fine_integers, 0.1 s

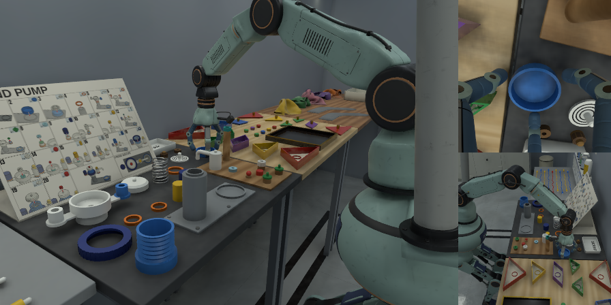R 574 -192 24, 0 0 -100, 30 95 0, 80, tips 0 -48 147, 42 24 147, -42 24 147. Base. Camera -79 701 376, 50 -81 -31, -84 -54 4
57392,-19240,2373,-4740,-31045,45,7971,0,-4765,14677,4154,2394,14669,-4157,2392,14670,0,0,0

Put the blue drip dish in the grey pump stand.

57380,-19204,2387,-4745,-31055,49,7759,0,-4505,14676,3961,2305,14667,-3964,2303,14668,-5,-2,1
